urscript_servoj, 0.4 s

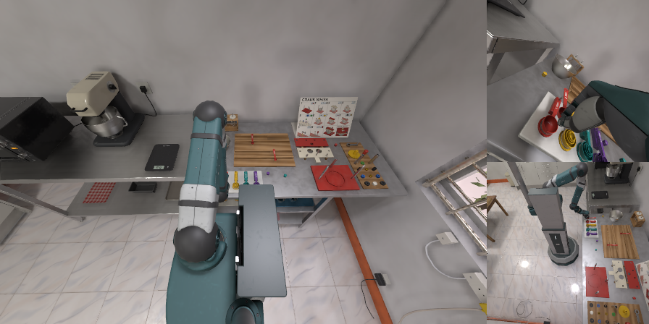R joints 94 58 142 -70 -1, 49 -378 87, -2 -22 -97, -6 -97 23, 0, tips 15 39 125, 17 49 125, 6 44 66. Torso joints 779. Base. Head -90 53. Camera -59 99 922, 0 -60 -80, -100 0 0
servoj([1.6387, 1.0124, 2.4806, -1.2249, -0.0135])
rq_move(255)
set_thumb([0.015, 0.039, 0.125])
set_index([0.017, 0.049, 0.125])
set_middle([0.006, 0.044, 0.066])
set_torso([0.779])
set_base([0.000, 0.000, 0.0000])
set_head([-1.5721, 0.9254])

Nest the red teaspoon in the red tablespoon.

servoj([1.6506, 1.0184, 2.4416, -1.1205, 0.1085])
rq_move(254)
set_thumb([0.018, 0.054, 0.119])
set_index([0.018, 0.042, 0.122])
set_middle([0.006, 0.044, 0.065])
set_base([0.000, 0.000, 0.0001])
